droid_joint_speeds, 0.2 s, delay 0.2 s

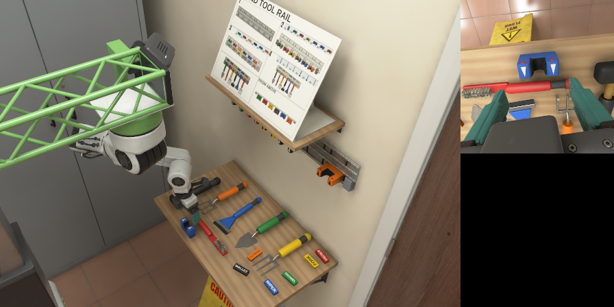R joints -107 68 133 127 -42 -70 137, 507 114 109, 9 0 -100, -11 99 -1, 84. Torso joints 594. Base. Camera 54 -841 1375, 41 61 -68, 83 -56 0

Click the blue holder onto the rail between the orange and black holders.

[0.04, -0.02, 0.01, -0.07, -0.03, 0.01, 0.03, 0.10, -0.001, 0.000, 0.000, 0.00]
